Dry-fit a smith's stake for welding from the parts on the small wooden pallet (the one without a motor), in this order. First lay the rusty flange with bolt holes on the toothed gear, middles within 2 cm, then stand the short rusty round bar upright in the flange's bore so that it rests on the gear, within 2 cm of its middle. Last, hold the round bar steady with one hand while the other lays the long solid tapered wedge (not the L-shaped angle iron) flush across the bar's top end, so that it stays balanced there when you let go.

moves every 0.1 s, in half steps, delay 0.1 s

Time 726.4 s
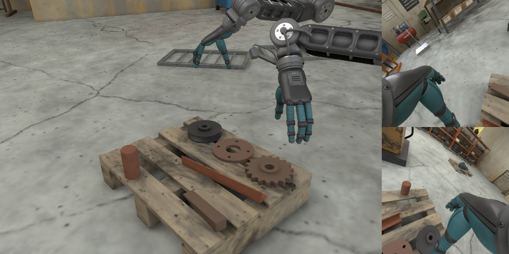C529 R516586519500600500404500528096t515488623i521606624m504606625r487607622e616547563 L556597422498600501491499600096t515512623i521394624m504394625r487393622e635544405

hold
B503500499
B511500498
B523500496
B534500493
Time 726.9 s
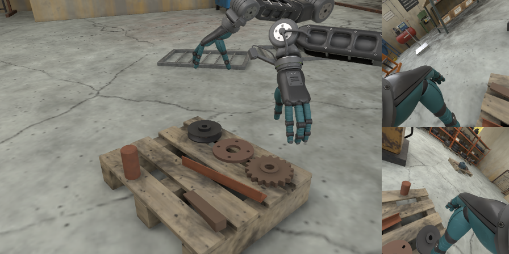C529 R514587519501600500404501529096t515488623i521606624m504606625r487607622e612547562 L553597422499600501492499600096t515512623i521394624m504394625r487393622e630544404

B544500491
B552501489
B559501488
B563501487
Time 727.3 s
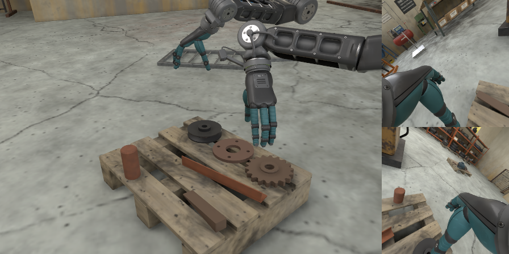C529 R495586518500600500405500532096t515488623i521606624m504606625r487607622e599547559 L532597420498600501494499600096t515512623i521394624m504394625r487393622e613544400

B566502486
B566503486
B565504487
B561505487
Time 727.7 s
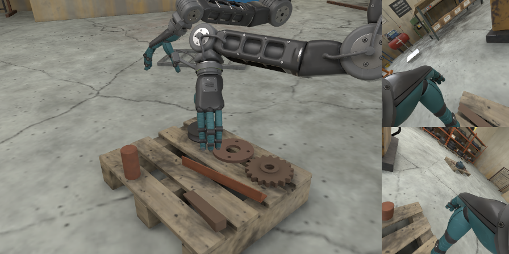C529 R469586517500600500406500535096t515488623i521606624m504606625r487607622e575547553 L501597417498600501499499600096t515512623i521394624m504394625r487393622e582544395

B556504488
B549504490
B540504492
B530503493
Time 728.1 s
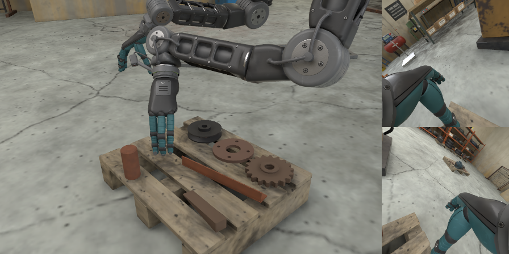C529 R445586515500600500408500539096t515488623i521606624m504606625r487607622e550547548 L474596414498600501502499600096t515512623i521394624m504394625r487393622e551544389

B518502496
hold
hold
hold
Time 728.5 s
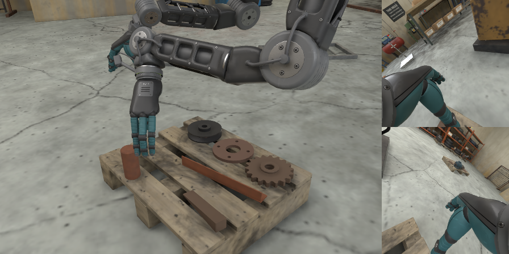C529 R442586515500600500408500539096t515488623i521606624m504606625r487607622e546547547 L470597414499600501503499600096t515512623i521394624m504394625r487393622e546544388

hold
hold
hold
hold
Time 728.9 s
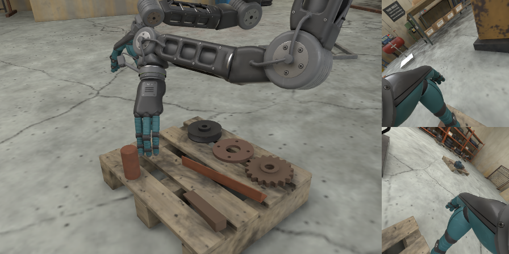C529 R442586515500600500408500539096t515488623i521606624m504606625r487607622e547547547 L470597414498600501503499600096t515512623i521394624m504394625r487393622e546544388

hold
hold
hold
hold
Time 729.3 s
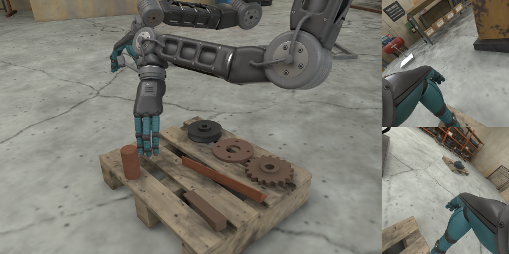C529 R443586515500600500408500539096t515488623i521606624m504606625r487607622e546547547 L470597414499600501503499600096t515512623i521394624m504394625r487393622e546544388

Li499500500m500505500r500501500
Li497500500m500529496r500518501
Li496500500m501553477r501547490
Li496500500m502551460r502562461
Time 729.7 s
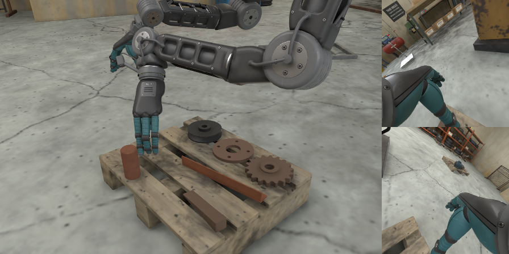C529 R442586515500600500408500539096t515488623i521606624m504606625r487607622e546547547 L470597414499600501503499600092t515512623i519394624m504415623r488406623e546544388

Li497500500m502529457r502542450
Lm501509473r502515459
Lm500501490r501500484
Lm500501497r500501494
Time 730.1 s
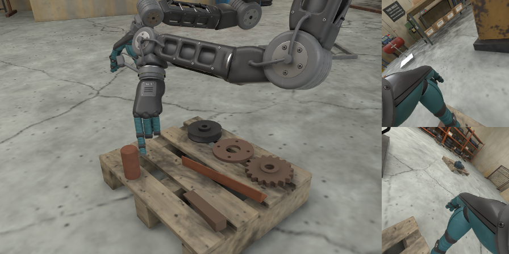C529 R442586515500600500408500539096t515488623i521606624m504606625r487607622e546547547 L470597414499600501503499600071t515512623i515396624m506456576r490459569e546544388

Lr500501497
Ri499500500m500495500r500499500 Lm500500499
Ri497500500m500471496r500482501 Lr500500499
Ri495500500m501447477r501452490
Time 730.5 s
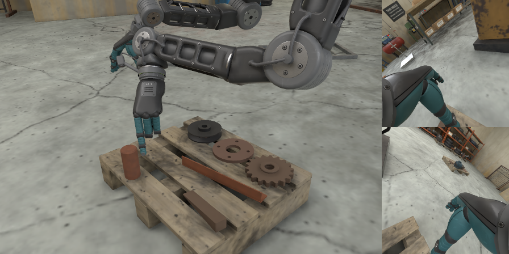C529 R442586515500600500408500539096t515488623i520606624m504602625r487605622e546547547 L470597414499600501503499600071t515512623i515396624m506456575r490460566e546544388

Rm502449460r502439461
Ri497500500m502471457r502459450
Rm501491473r502485463
Rm500499490r501498482
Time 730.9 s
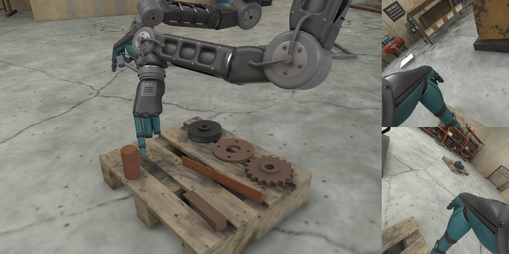C529 R442586515500600500408500539072t515488623i516605624m506544581r489541578e546547547 L470597414499600501503499600071t515512623i515396624m506456574r490460566e546544388

Rm500499497r500500493
R503502499500498500500t500504501i500493501r500500496 L502500501500502500500t500496501i500504501
R522508503501484496500t500512501i500484501 L509504511499512502500t500488501i500512501
R549518509502468489500t500513501i500485501 L523510523495526504500t500487501i500512500
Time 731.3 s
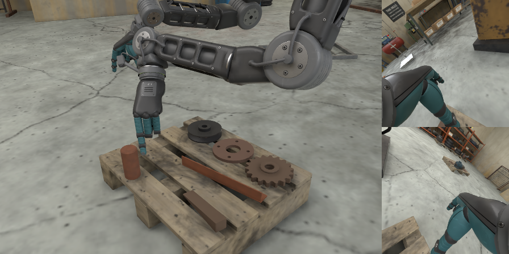C529 R443586515500600500407501538066t515491624i515600625m506543575r490540567e547547547 L470597414498600501504499600066t515510624i515400626m506456574r490460566e546544387

R576528516503452488500t500513500i500494500 L536518536493542503500t500487500i500509499
R596536519505442489500t500504500i500498500 L542522545493552500500t500497500i500499500
R604540518505438493500t500508500i500489500m500500499r500500499 L543522551489558498500t500486500i500512500m500500498r500500499
R604540515505438496500t500504500i500497500 L541522550487562498500t500494500i500506500m500500499r500499500e509494472
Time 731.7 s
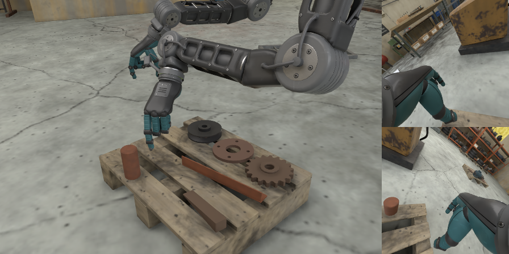C529 R460593518507600505400507502047t515504624i515588625m506543575r490540566e556542561 L477600422497600496536504593049t515496624i515409626m506456574r490460566e551545384

R603542512504440501500t500512500i500490500m500500499r500500499 L539522549485562497500t501483499i501517499m500500498r500499498e503494475
R603544512504442505500t499500500i500503500m500500501r500500501 L538522548483562496500t500503500i500497500m500500501r500500501e500494483
R605546513504444508500t500498500m500500501r500500501 L541524550482560495500e497496491
R606546515505446511500 L543524551479560495500e493496495
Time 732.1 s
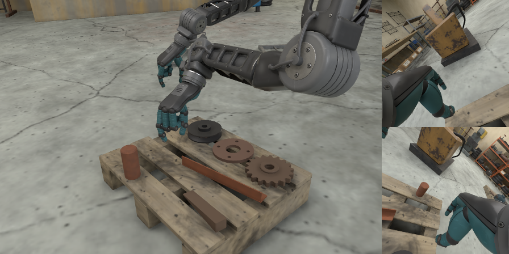C529 R485603522500599512411506454039t515510625i515584625m506543575r490540566e571523584 L487606434496599484578513561037t515489625i515417626m506456574r490460566e552543379

R606548512506450516500 L541526550476560496500e491498499
R605552509506454519500 L541526547475562495500e487498501
R603554505509458523500 L539526546475562495500
R600556503511460527500 L541528547475560495500
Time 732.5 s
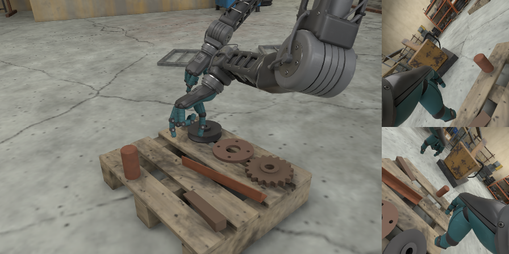C529 R507614525481597515433498426041t515508624i515585625m506543575r490540566e583514588 L495612444489594469597517516041t515492625i515415626m506456574r490460566e549543379

R601562501511462530500 L542528548475560495500
R598566499515466532500 L542528548475562495500
R592574493518468534500 L542528545476562496500e479496510
R583580484520472535500e584534345 L541530543475564497500e476494510
